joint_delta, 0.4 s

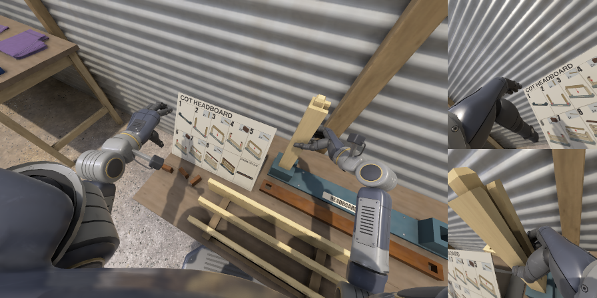R joints 68 17 -62 102 56 -56 27, 528 -147 951, 22 82 -53, 97 -25 1, 43, tips 15 16 124, 22 74 125, 5 74 125, -12 75 122, -27 68 109. L joints -39 -30 62 134 38 -45 -9, 420 299 1003, 56 0 -83, -83 1 -56, 96, tips 15 12 123, 21 -106 124, 4 -106 125, -13 -107 122, -28 -104 102. Torso joints 600. Base. Camera 101 17 1449, 53 14 -83, 25 -97 0

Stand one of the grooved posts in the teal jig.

R528454486447520528405485t505555475i498470490m500480493r500492499l501499500 L502499498500500502500500 B500500500
